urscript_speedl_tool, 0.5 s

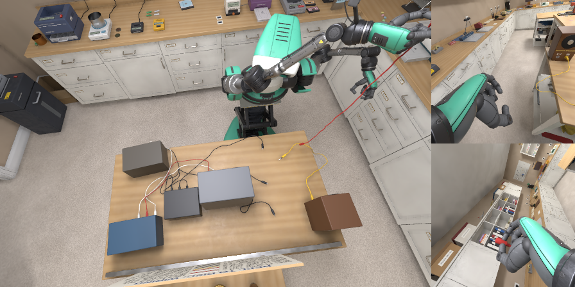R 540 327 484, 92 -38 11, 11 0 -99, 1, tips 18 36 106, 18 57 108, 6 46 61, -10 44 55, -23 43 50. L 727 886 680, -36 88 -30, -64 0 76, 17, tips 17 -24 107, 17 -69 108, 6 -43 74, -10 -40 66, -22 -39 60. Base. Camera 1110, -5 90 43, 100 5 0

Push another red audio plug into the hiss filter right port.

speedl(in_tool([0.000, 0.000, 0.000, 0.00, 0.00, 0.00]), a=5) # right
rq_move(255) # right
set_thumb([0.000, 0.000, 0.000]) # right
set_index([0.000, 0.000, 0.000]) # right
set_middle([0.000, -0.002, 0.001]) # right
set_ring([0.000, 0.000, 0.000]) # right
set_little([0.000, 0.000, 0.000]) # right
speedl(in_tool([0.000, 0.000, 0.000, 0.00, 0.00, 0.00]), a=5) # left
rq_move(210) # left
set_thumb([0.000, 0.000, 0.000]) # left
set_index([0.000, 0.000, 0.000]) # left
set_middle([0.000, 0.000, 0.000]) # left
set_ring([0.000, 0.000, 0.000]) # left
set_little([0.000, 0.000, 0.000]) # left
set_base([0.000, 0.000, 0.000])
